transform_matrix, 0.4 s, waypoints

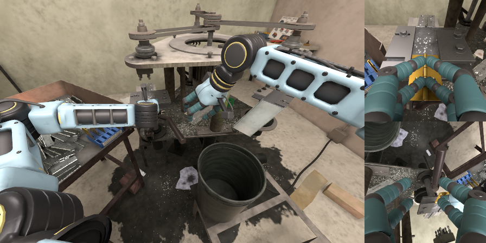R 472 178 297, 9 45 -89, -78 58 21, 39, tips 19 -28 131, 19 28 131, -19 28 131, -19 -28 131. L 515 425 222, 67 60 -44, 67 -75 0, 0, tips 19 7 131, 19 -7 130, -19 -6 130, -19 6 130. Base. Head 29 40. Camera 128 43 572, 67 36 -65, 48 -88 0
right matrix: -0.614 -0.784 0.092 0.472 -0.678 0.584 0.446 0.178 -0.403 0.212 -0.890 0.297; gripper: 0.039; thumb: 0.019 -0.028 0.131; index: 0.019 0.028 0.131; middle: -0.019 0.028 0.131; ring: -0.019 -0.028 0.131
left matrix: 0.324 0.665 0.673 0.515 0.292 -0.747 0.598 0.425 0.900 0.003 -0.436 0.222; gripper: 0.000; thumb: 0.019 0.007 0.131; index: 0.019 -0.007 0.130; middle: -0.019 -0.006 0.130; ring: -0.019 0.006 0.130
base: 0.000 0.000 0.000
head: 0.499 0.701

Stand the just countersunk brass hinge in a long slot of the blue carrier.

right matrix: -0.615 -0.784 0.092 0.472 -0.678 0.584 0.446 0.178 -0.403 0.212 -0.891 0.297; gripper: 0.040
left matrix: 0.306 0.666 0.681 0.494 0.272 -0.746 0.608 0.408 0.912 -0.001 -0.409 0.229; gripper: 0.015; thumb: 0.019 0.016 0.131; index: 0.019 -0.016 0.132; middle: -0.019 -0.016 0.131; ring: -0.019 0.016 0.131
head: 0.500 0.702
